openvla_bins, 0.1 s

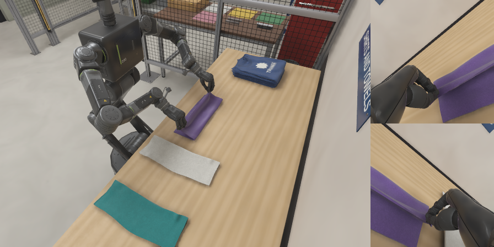R -19 10 1227, 24 76 60, 84 14 -52, 0, tips 16 42 125, 21 48 125, 8 51 125, -12 47 121, -27 49 109. L 151 -214 1442, 24 77 60, -85 -13 52, 0, tips 14 -43 124, 21 -48 125, 4 -56 128, -12 -47 121, -27 -49 110. Base. Camera 1761, 0 -69 -72

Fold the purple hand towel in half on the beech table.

128 128 128 128 128 128 0 128 128 128 128 128 128 128 128 128 128 128 128 128 128 128 128 128 128 128 128 128 0 128 128 128 128 128 128 128 128 128 128 128 128 128 128 128 128 128 128
